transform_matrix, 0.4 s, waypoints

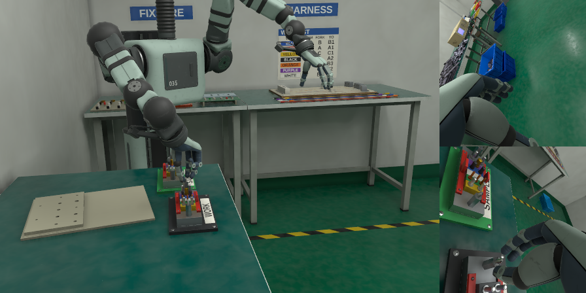R 530 -288 75, 0 0 -100, -29 96 0, 15, tips 13 25 105, 20 53 106, 5 53 105, -9 34 56. L 482 289 235, 0 0 -100, -100 0 0, 81, tips 13 10 103, 18 -89 104, 3 -89 105, -11 -90 102. Base. Camera 1299 -837 416, -73 63 -27, 66 75 -3
right matrix: -0.957 -0.290 0.001 0.530 -0.290 0.957 0.000 -0.288 -0.001 0.000 -1.000 0.075; gripper: 0.015; thumb: 0.013 0.025 0.105; index: 0.020 0.053 0.106; middle: 0.005 0.053 0.105; ring: -0.009 0.034 0.056
left matrix: 0.000 -1.000 -0.002 0.482 -1.000 0.000 0.001 0.289 -0.001 0.002 -1.000 0.235; gripper: 0.081; thumb: 0.013 0.010 0.103; index: 0.018 -0.089 0.104; middle: 0.003 -0.089 0.105; ring: -0.011 -0.090 0.102
base: 0.000 0.000 0.000

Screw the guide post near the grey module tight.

right matrix: -0.310 -0.951 0.000 0.530 -0.951 0.310 -0.004 -0.288 0.003 -0.001 -1.000 0.067; ring: -0.009 0.034 0.055
left matrix: 0.000 -1.000 -0.001 0.481 -1.000 0.000 0.000 0.289 0.000 0.001 -1.000 0.236
